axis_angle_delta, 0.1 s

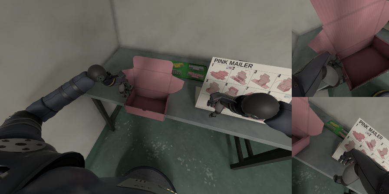R 480 -193 143, 1 10 -99, 100 0 1, 46, tips 14 16 124, 21 77 125, 3 78 125, -12 78 122, -27 80 109. L 489 239 98, -14 -31 -94, -99 3 14, 32, tips 15 -23 125, 21 -71 126, 4 -71 125, -13 -70 122, -28 -73 109. Base. Head 16 51. Camera 120 20 586, 61 18 -77, 28 -96 0

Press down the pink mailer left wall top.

right position: 0.2 0.1 0.0; rotation: -0.42 0.90 0.06 0.2; gripper: 4.6; thumb: 0.0 0.0 0.0; index: 0.0 0.0 0.0; middle: 0.0 -0.1 0.0; ring: 0.0 0.0 0.0; little: 0.0 0.1 0.0
left position: -0.5 -0.3 1.4; rotation: 0.98 -0.07 0.19 2.8; gripper: 4.0; thumb: 0.0 0.0 0.0; index: -0.1 -1.6 0.1; middle: 0.0 0.0 0.0; ring: 0.0 0.0 0.0; little: 0.0 0.0 0.0
base: 0.0 0.0 0.0
head: -0.1 0.0
